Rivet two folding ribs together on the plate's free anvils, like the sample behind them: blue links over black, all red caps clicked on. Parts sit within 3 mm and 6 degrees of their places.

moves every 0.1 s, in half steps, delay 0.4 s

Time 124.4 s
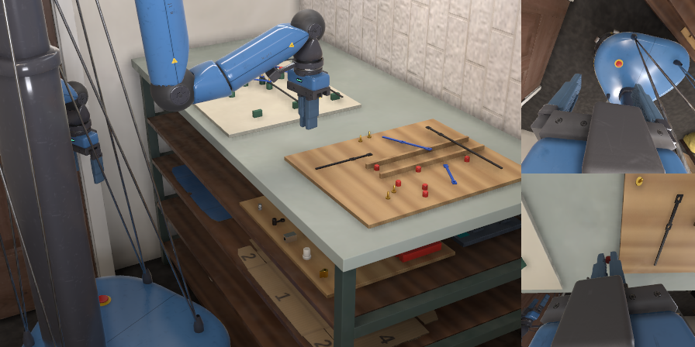C528 R521674632500600499559499420010e452637598 L375728677500600500579500439094e336623625

R451500625
R451500625
R451500625
R452500623
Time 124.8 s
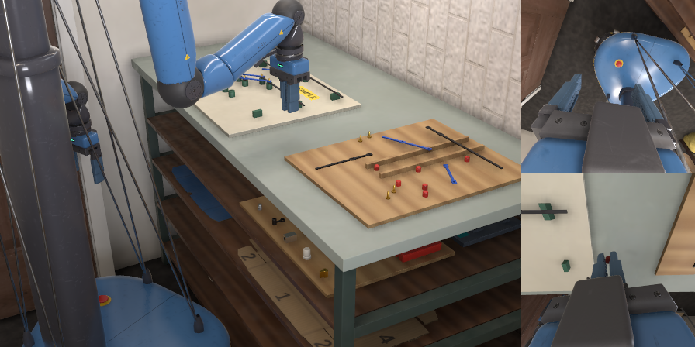C528 R511674658500600499559499420010e457636604 L375728677500600500579500439094e336623625

R452500623
R454500624
R455500620
R458498610
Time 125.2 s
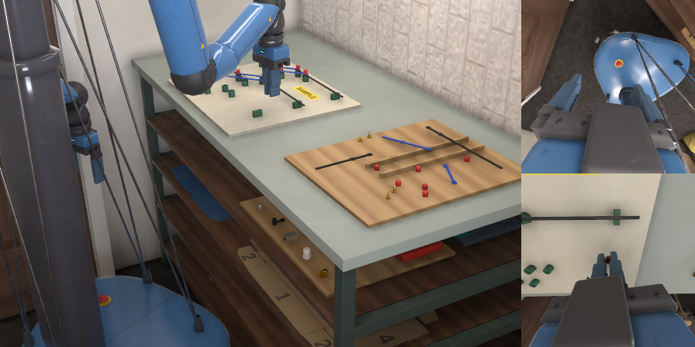C528 R500674685500600499559499420010e462634618 L375728677500600500579500439094e336623625

R464498593
R469500578
R478500560
R485498545
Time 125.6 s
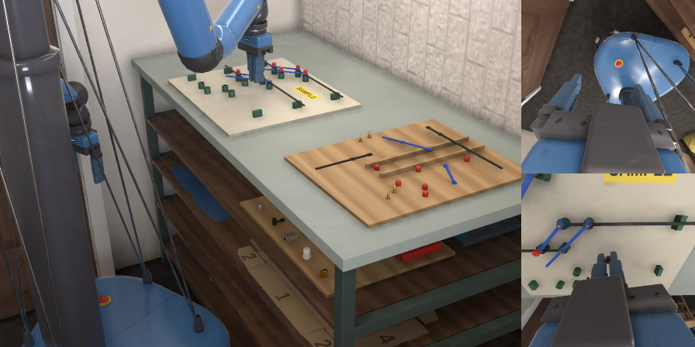C528 R490674711500600499559499420010e464626637 L375728677500600500579500439094e336623625

R490498528
R496500513
R499500504
hold
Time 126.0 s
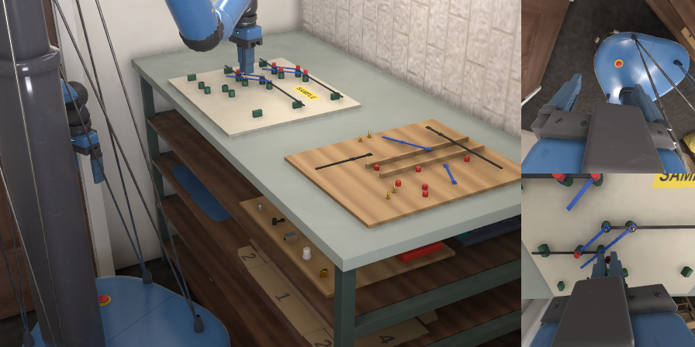C528 R485674725500600500559500420010e464620648 L375728677500600500579500439094e336623625

hold
hold
R500506500
R498510499
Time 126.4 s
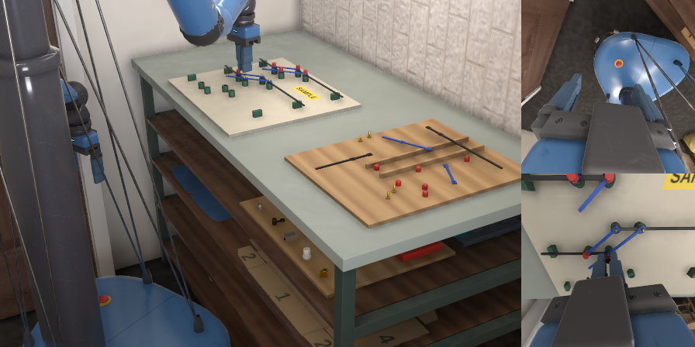C528 R484674727500600500559500420010e464619650 L375728677500600500579500439094e336623625

R499512497
R501510498
R500510500
R500512500
R500512500
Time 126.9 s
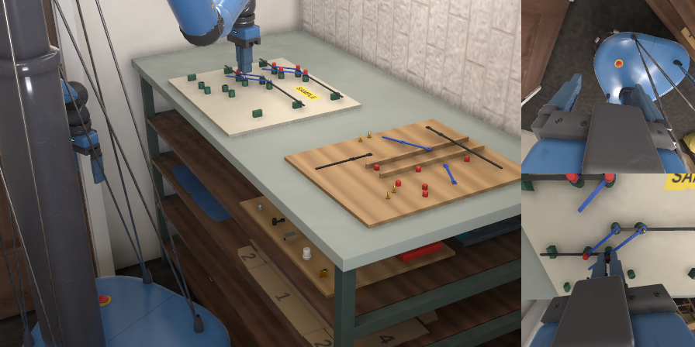C528 R484675727500600500559500420010e464619649 L375728677500600500579500439094e336623625

R500510500
R500512500
R500516500
hold
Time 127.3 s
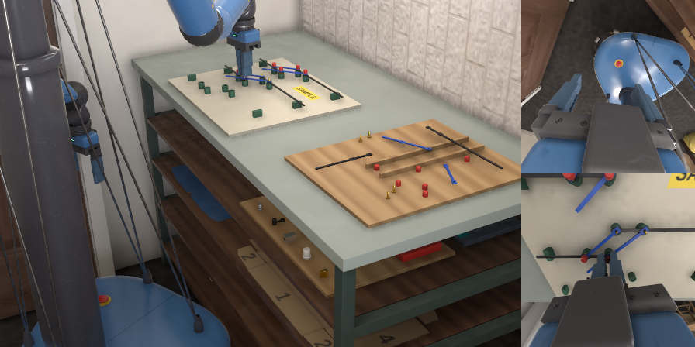C528 R484678727500600500559500420010e464619649 L375728677500600500579500439094e336623625

hold
hold
R500508500
R500502500500500500512
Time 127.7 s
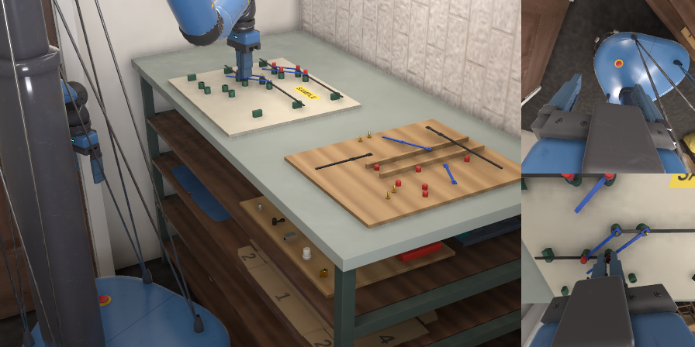C528 R484678727500600500559500420010e464618650 L375728676500600500579500439094e336623625

R500500500
hold
hold
hold
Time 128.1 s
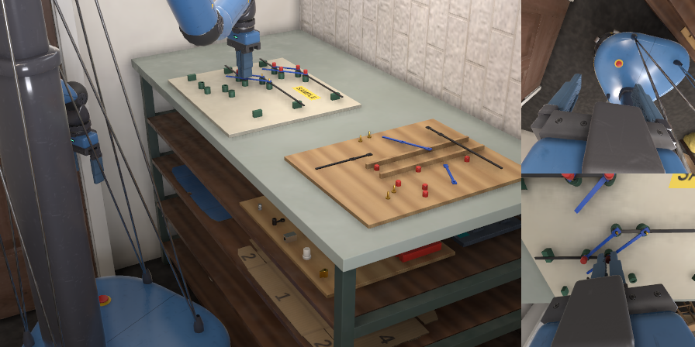C528 R484678727500600500559500420010e464619650 L375728676500600500579500439094e336623625

hold
hold
hold
R500494500
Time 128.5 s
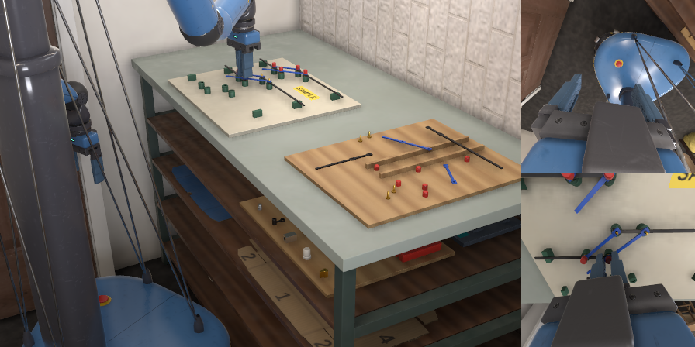C528 R484678727500600500559500420022e464619649 L375728677500600500579500439094e336623625

R501488498
R503484492
R507484485
R516486472
R526490454
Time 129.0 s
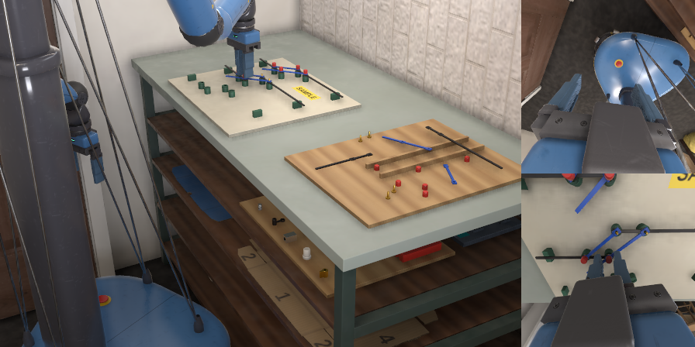C528 R484677727500600500559500420022e464619649 L375728677500600500579500439094e336623625

R538494432
R545498416
R552500402
R560500391
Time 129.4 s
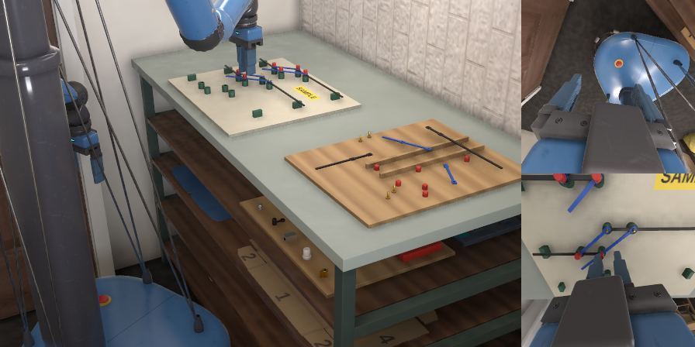C528 R488674720500600500559500420022e464622644 L375728677500600500579500439094e336623625

R561500388
R562500386
R561502388
R561502388
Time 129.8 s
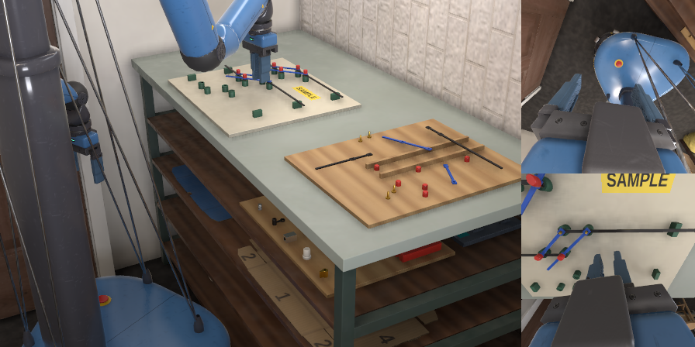C528 R499674699500600501559501420022e465630628 L375728677500600500579500439094e336623625

R563500388
R564500386
R564500386
R564500386
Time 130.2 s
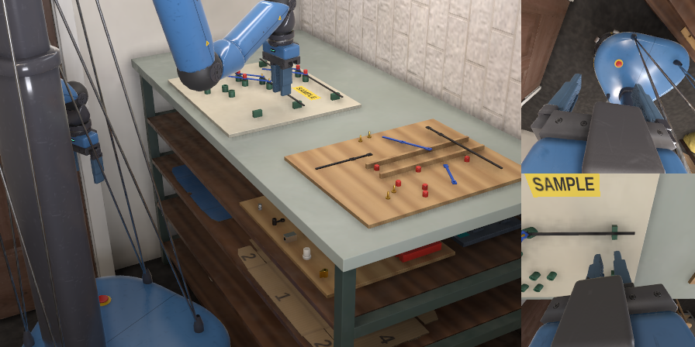C528 R512674675500600501559501420022e464634614 L375728677500600500579500439094e336623625

R564502386
R563502388
R564500386
R564500386
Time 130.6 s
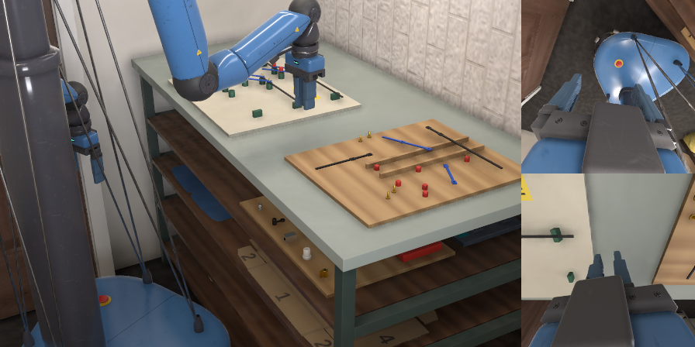C528 R526674650500600501559501420022e463636605 L375728677500600500579500439094e336623625

R564500386
R566500387
R566500387
R566500387
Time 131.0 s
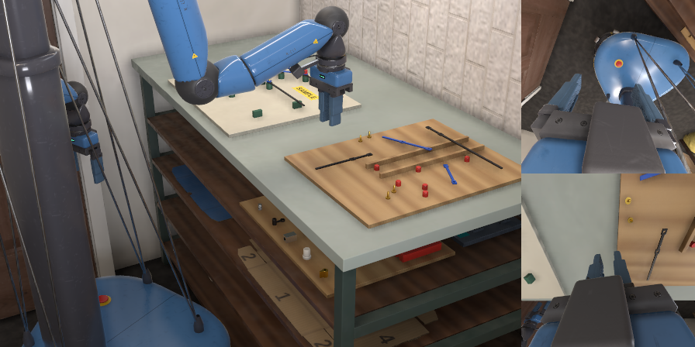C528 R539674625500600501559501420022e466635601 L375728677500600500579500439094e336623625

R562500392
R557500399
R550504414
R543510428
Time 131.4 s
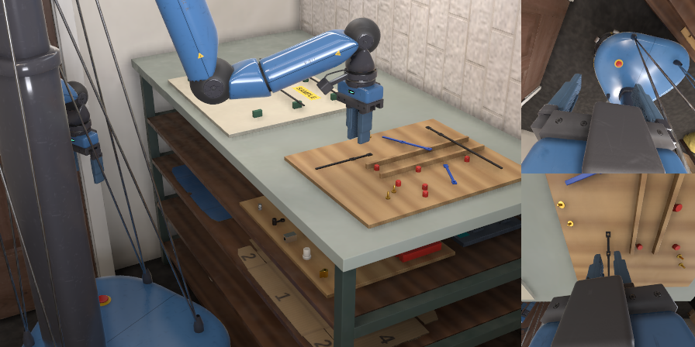C528 R553674600500600501559501420022e475633597 L375728677500600500579500439094e336623625

R534514444
R525516458
R515512475
R506508487
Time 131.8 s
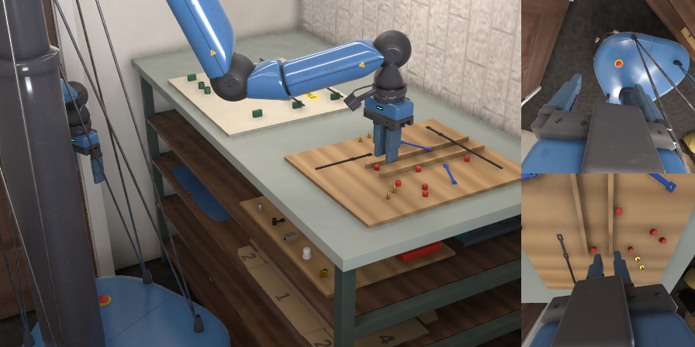C528 R564675581500600501559501420022e486629592 L375728676500600500579500439094e336623625

hold
hold
hold
hold
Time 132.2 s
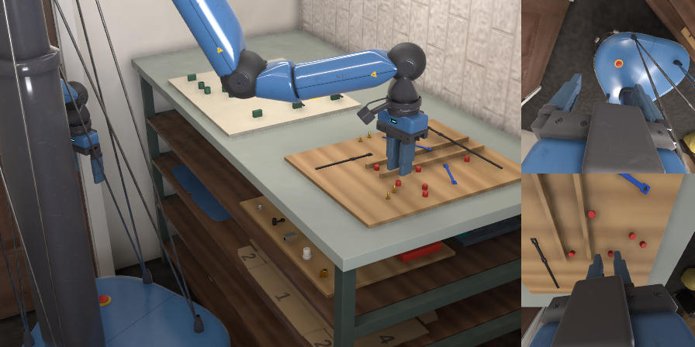C528 R567678574500600500559500420022e489628589 L375728676500600500579500439094e336623625

R499508497
R499514497
R499520497
R498522499
R498518499
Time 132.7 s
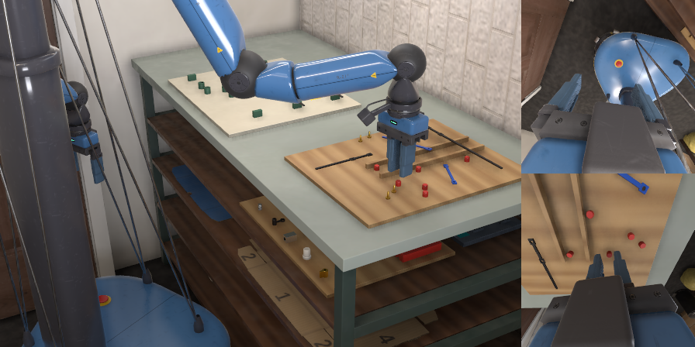C528 R567679574500600500559500420022e489628589 L375728677500600500579500439094e336623625

R500512500
R502506501
R500504500
hold
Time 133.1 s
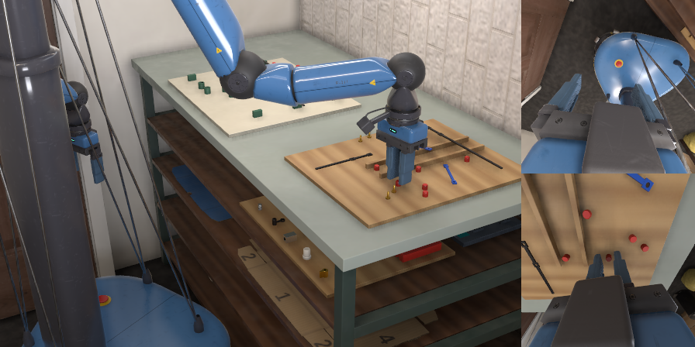C528 R567683574500600500559500420022e489628589 L375728677500600500579500439094e336623625

hold
R500498500500500500478
hold
hold
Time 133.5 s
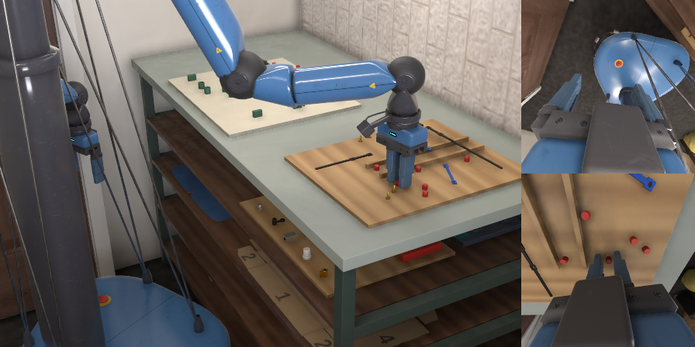C528 R567684574500600500559500420022e489628589 L375728677500600500579500439094e336623625

hold
hold
hold
hold
hold
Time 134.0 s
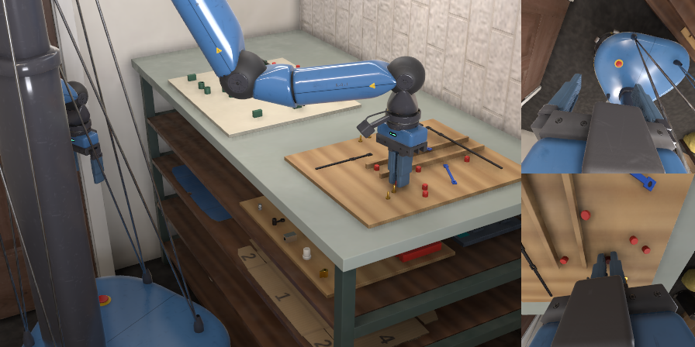C528 R567684574500600500559500420010e489628589 L375728677500600500579500439094e336623625

R499488502
R499476502
R498466506
R494460513
R486466529
R478474547
R469486568
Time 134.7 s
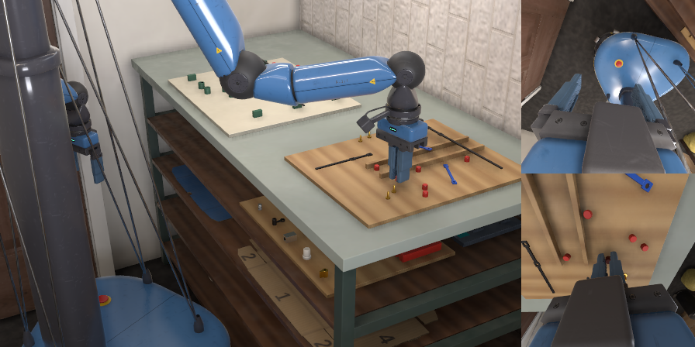C528 R567680574500600500559500420010e489628589 L375728677500600500579500439094e336623625

R460496586
R455500601
R450500610
R446500615
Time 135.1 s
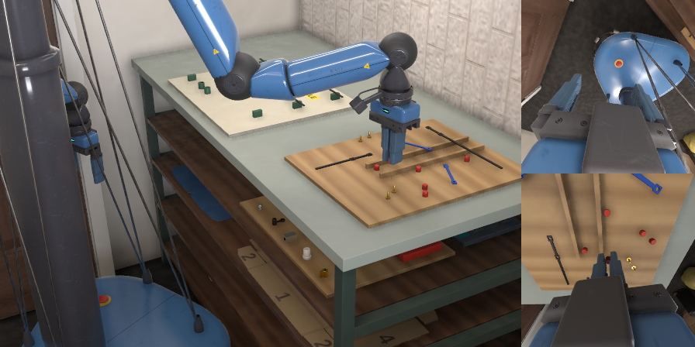C528 R562674584500600500559500420010e484630593 L375728676500600500579500439094e336623625

R446500615
R448500616
R448500616
R448500616
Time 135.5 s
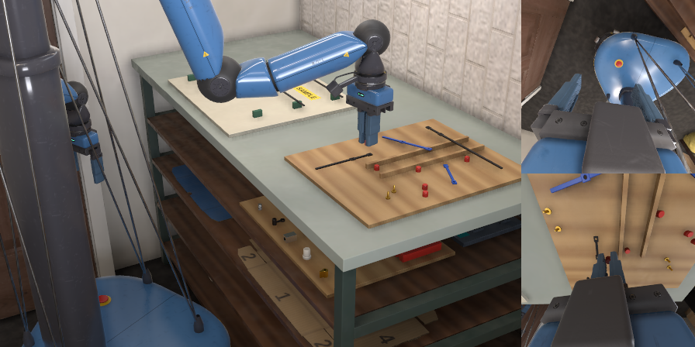C528 R551674608500600499559499420010e474634599 L375728677500600500579500439094e336623625

R448500616
R448500616
R448500616
R448500616
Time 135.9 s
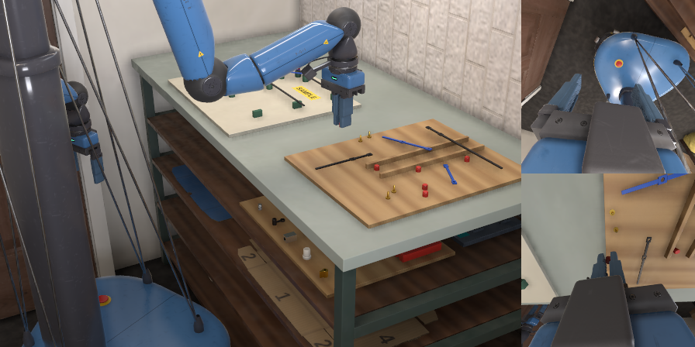C528 R540674634500600499559499420010e468635604 L375728677500600500579500439094e336623625

R448500617
R450500618
R450500618
R450498616
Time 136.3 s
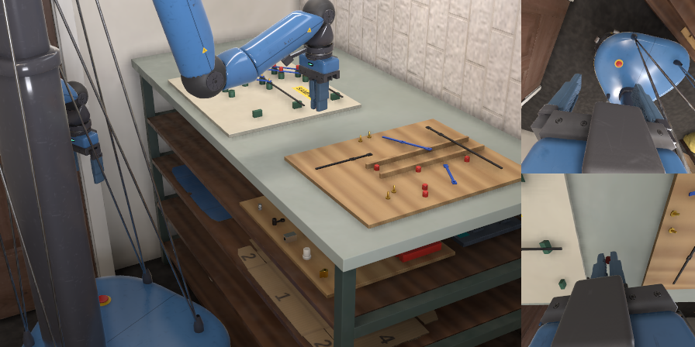C528 R528674659500600499559499420010e467634611 L375728677500600500579500439094e336623625

R450498618
R450498618
R448500616
R452500610
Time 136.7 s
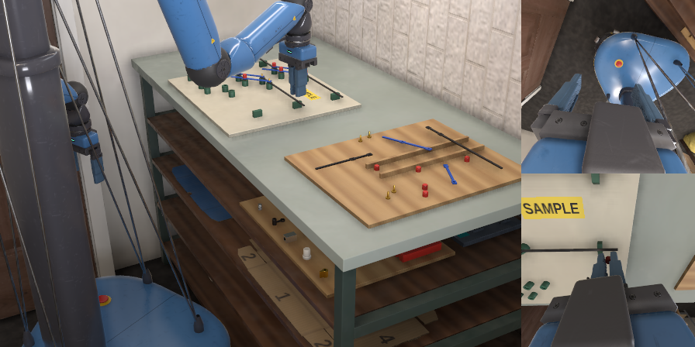C528 R517674684500600499559499420010e469631622 L375728677500600500579500439094e336623625

R455498603
R461498590
R469498574
R476498557
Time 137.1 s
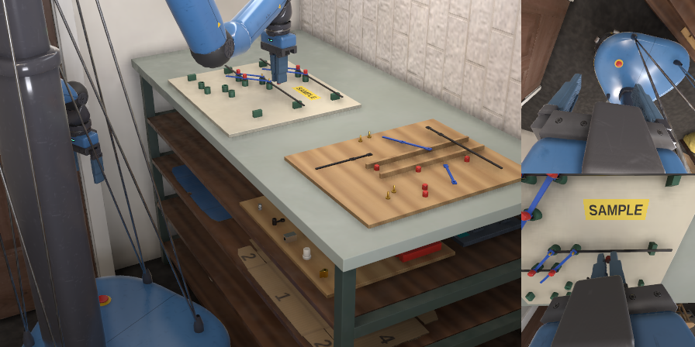C528 R505674709500600499559499420010e470624638 L375728677500600500579500439094e336623625

R481498542
R489498526
R496498513
hold
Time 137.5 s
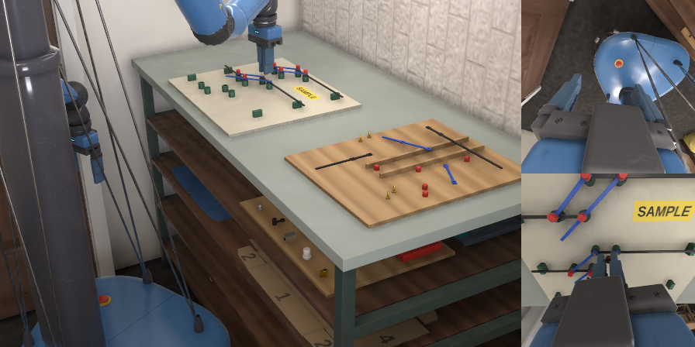C528 R498674726500600500559499420010e470616651 L375728677500600500579500439094e336623625

hold
hold
hold
R501506498
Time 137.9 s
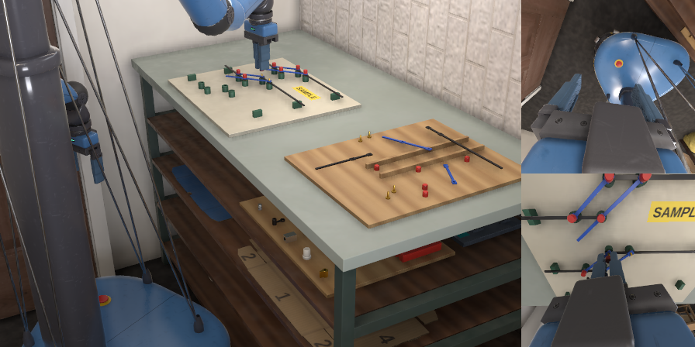C528 R496674729500600500559500420010e470614654 L375728677500600500579500439094e336623625

R501512498
R502512501
R502510501
R500510500
R498512499
R498512499
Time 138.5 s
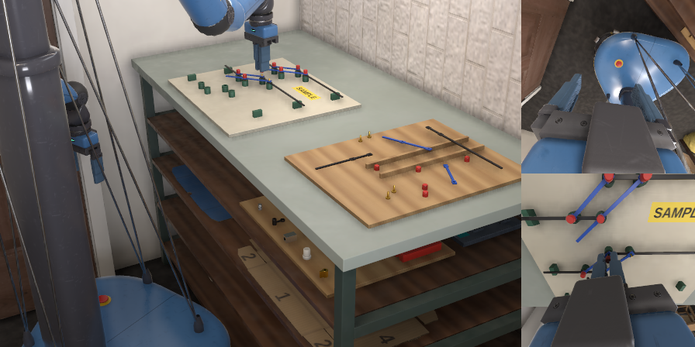C528 R496676729500600500559500420010e470614654 L375728677500600500579500439094e336623625

R500512500
R500518500
R500520500
hold
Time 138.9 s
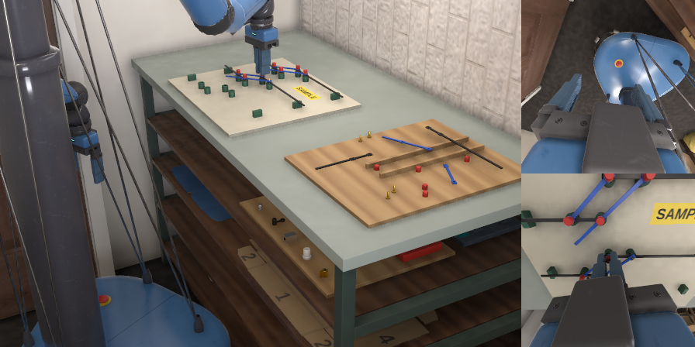C528 R497678729500600500559500420010e470613654 L375728677500600500579500439094e336623625

hold
R500510500
R500502500500500500512
R500502500
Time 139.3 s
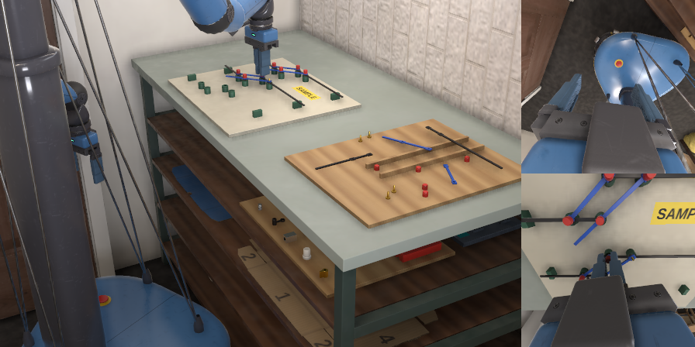C528 R496678729500600500559500420010e470613655 L375728676500600500579500439094e336623625

R500502500
hold
R500500500
hold
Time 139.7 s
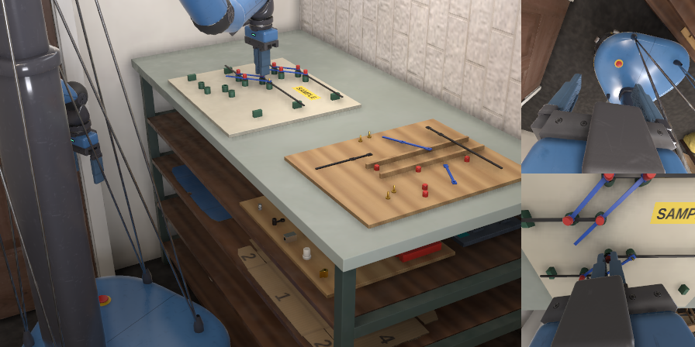C528 R496678729500600500559500420010e470614654 L375728677500600500579500439094e336624625

hold
hold
R500494500
R501490498
R503486492500502500500
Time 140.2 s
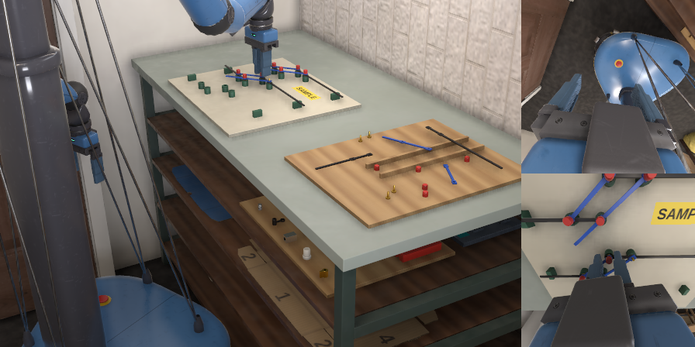C528 R496678729500600500559500420022e470614654 L375728677500600500579500439094e336623625

R507484485500506500500
R515486469500512500500
R524490449500518500500
R531496426499526502500
R540498408499532502500
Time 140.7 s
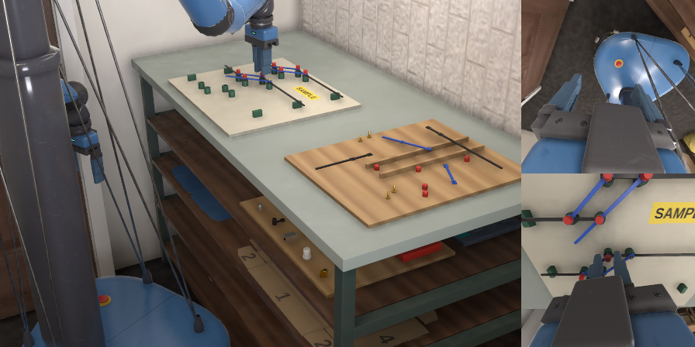C528 R497676728500600500558500419022e470615652 L375728677500600500579500439094e336623625

R549500392500538500500
R553500381498542499500
R554500377498544499500
R556500378498546499500
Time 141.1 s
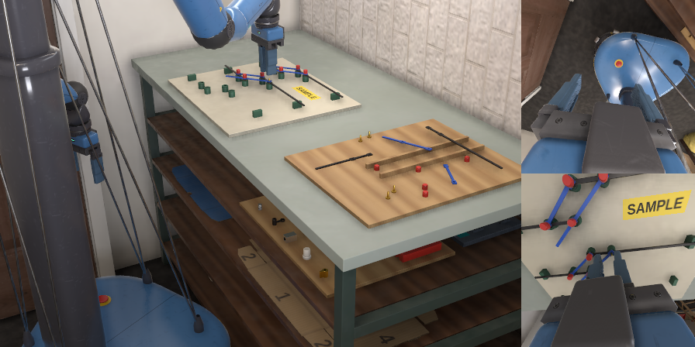C528 R503674715500600500544500410022e470623640 L375728677500600500579500439094e336623625

R556502378500546500500
R554502377500544500500
R555500375498544499500
R557500376498544499500
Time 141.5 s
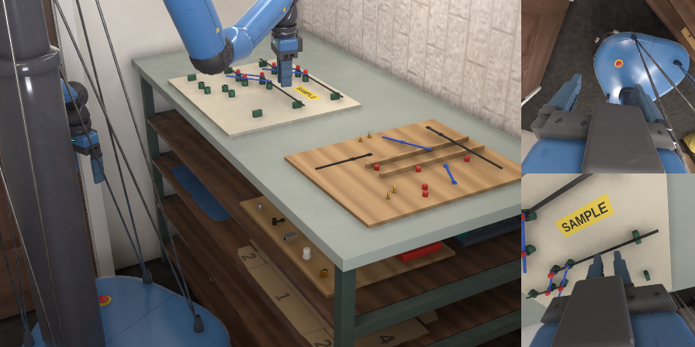C528 R514674689500600501514501401022e469631623 L375728677500600500579500439094e336623625

R559500376498544499500
R557502376498544499500
R556502378498546499500
R557500376498546499500
